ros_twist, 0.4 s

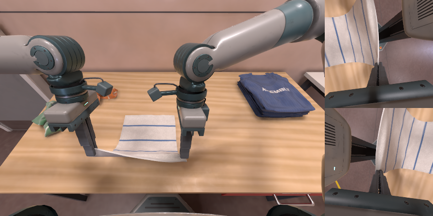R 280 -65 1052, -37 0 -93, 93 -1 -37, 3. L 283 207 1066, -38 0 -93, -93 1 38, 3. Base. Head 0 50. Camera 132 1 1439, 64 0 -77, 0 -100 0

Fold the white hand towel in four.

right_twist: {linear: {x: 0.045, y: 0.001, z: -0.001}, angular: {x: 0.00, y: 0.02, z: 0.00}}
right_gripper: {position: 0.006}
left_twist: {linear: {x: 0.045, y: 0.001, z: -0.002}, angular: {x: -0.01, y: 0.02, z: 0.00}}
left_gripper: {position: 0.002}
cmd_vel: {linear: {x: 0.000, y: 0.000}, angular: {z: 0.000}}
head: {pan: 0.00, tilt: 0.00}
